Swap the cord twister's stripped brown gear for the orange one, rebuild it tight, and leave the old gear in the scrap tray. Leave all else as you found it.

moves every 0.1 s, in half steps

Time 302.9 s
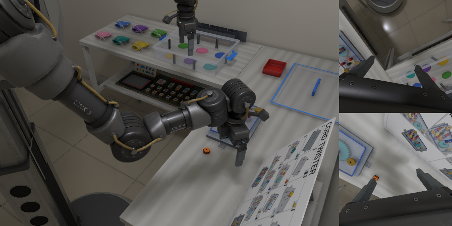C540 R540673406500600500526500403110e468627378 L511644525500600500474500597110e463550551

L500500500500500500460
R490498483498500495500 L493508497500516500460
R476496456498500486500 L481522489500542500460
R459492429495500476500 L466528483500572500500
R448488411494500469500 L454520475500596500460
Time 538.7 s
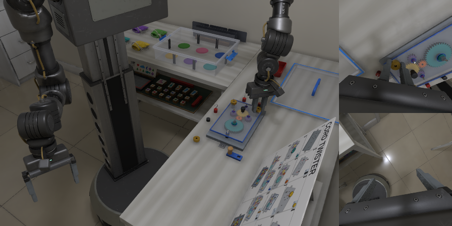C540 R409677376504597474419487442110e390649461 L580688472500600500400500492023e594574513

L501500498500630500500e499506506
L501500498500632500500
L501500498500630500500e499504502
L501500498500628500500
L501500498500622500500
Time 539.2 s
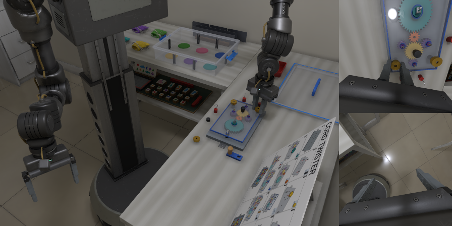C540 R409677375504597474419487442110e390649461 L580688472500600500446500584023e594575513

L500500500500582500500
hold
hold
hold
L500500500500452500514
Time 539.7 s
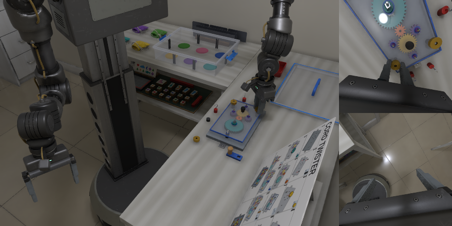C540 R409677375503597474419487442110e390649461 L580688472500600500480500598023e594573512

L500500500500402500500
L498500499500370500500
L500500500500368500500
L500500500501368498500
L500500500501368498500e498516514
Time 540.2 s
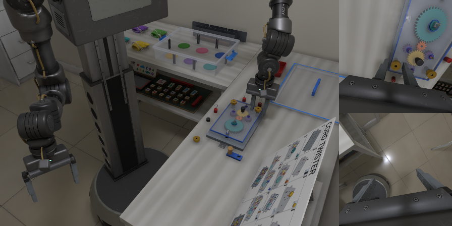C540 R409677375503597474419487442110e390649461 L581688472500600500408500539037e594578516

L498500499500366500500
L499500502500366500500
L500500500500368500500
L499500502500368500500e497514512
L500500500500368500500
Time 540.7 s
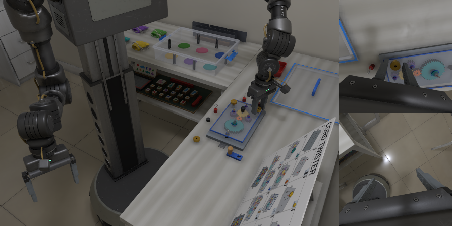C540 R409677375504597474419487442110e390649461 L580688472500600500424500435037e593582519

L501500498500366500500
L500500500500366500500
L500500500500366500500
L499500502500368500500e495516506
L500500500500366500500
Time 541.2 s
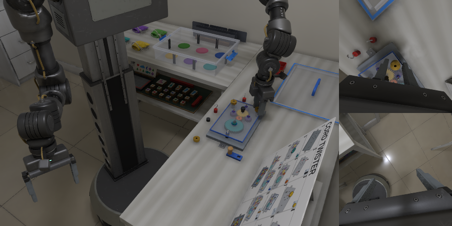C540 R409677375504597474419487442110e390649461 L580688472500600500525500403037e592587522

L500498500500366500500
L498500499500366500500
L500500500500368500500e495514506
L500500500500366500500
L500498500500366500500
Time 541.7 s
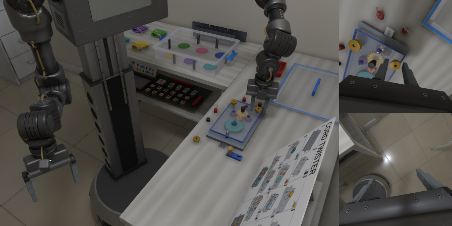C540 R409677375504597474419487442110e390649461 L580688472500600500598500480037e591590525

L499500502502366501500
L500500500500368500500
L500500500500368500500e496510505
L498500499500368500500
L499498497500376500463
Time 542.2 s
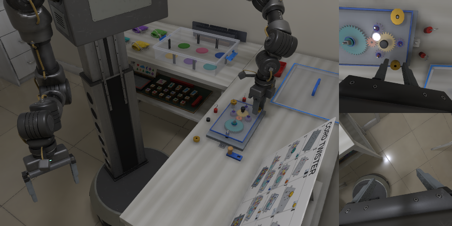C540 R409677375504597474419487442110e390649461 L580688472500600500562500579037e589594526

L498500499500416500500
L500500500500462500500
hold
hold
hold
L500500500500508500500
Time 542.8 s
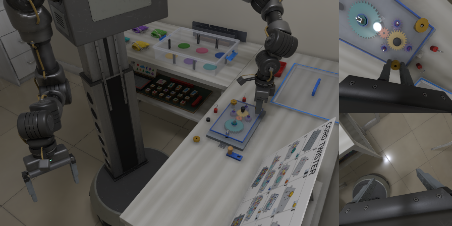C540 R409677375504597474419487442110e390649461 L580688472500600500528500596023e588595527

L500500500500550500500
L500500500500596500500
L500500500500626500500
L501500498500632500500e508480492
L501500498500634500500
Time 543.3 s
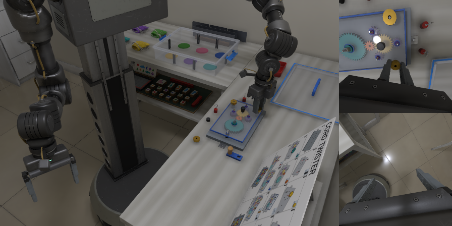C540 R409677375504597474419487442110e390649461 L580688472500600500586500551023e589593526

L501500498500634500500
L501500498500634500500
L501500498500636500500e509482491
L500500500500636500500
L498500499500636500500
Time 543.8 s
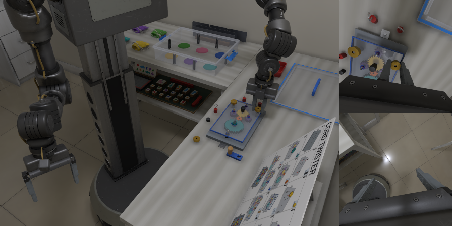C540 R409677376504597474419487442110e390650461 L580688472500600500583500445023e591589524

L498500499500634500500
L498500499500634500500e506482487
L498502499500634500500
L498502499500634500500
L498502499500632500500
